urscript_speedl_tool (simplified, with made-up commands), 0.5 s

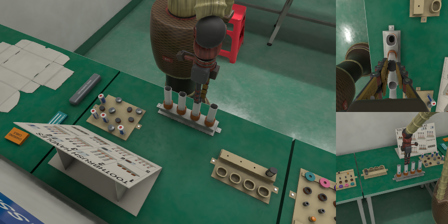R 106 607 467, 1 100 1, -44 1 -90, 19. Base. Camera 787, -1 84 55, 100 2 0

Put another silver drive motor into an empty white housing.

speedl(in_tool([0.000, 0.001, 0.005, 0.00, 0.00, 0.00]), a=5)
rq_move(195)
set_base([0.000, 0.000, 0.000])
